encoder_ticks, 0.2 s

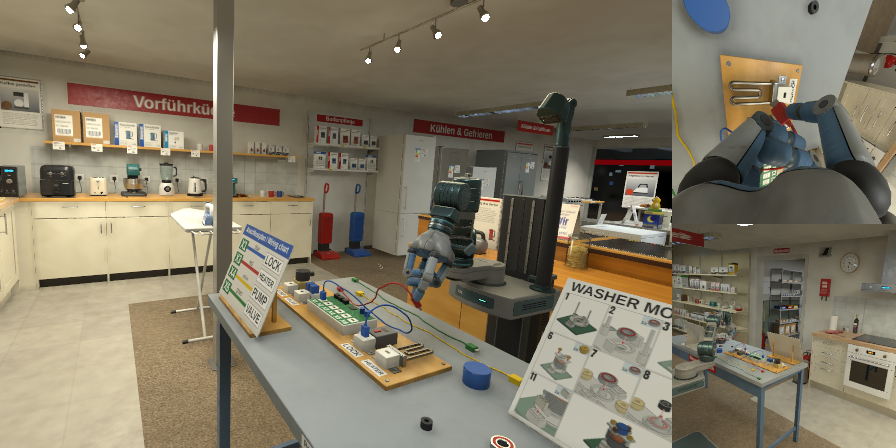R joints -1 -43 39 55 26 61 52, 702 334 177, 42 10 -90, 76 -58 29, 0, tips 0 24 126, 16 0 155, 0 -18 91, -17 0 155. Torso joints 555. Base. Camera 1295 1003 467, -47 -87 -15, -88 47 5
2035,1564,2495,2670,2348,2741,2638,0,0,24,126,16,0,155,0,-18,91,-17,0,155,555,0,0,2048

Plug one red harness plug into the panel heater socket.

1973,1625,2522,2670,2443,2627,2422,0,0,28,121,-2,0,144,0,-22,93,2,0,144,555,0,0,2048
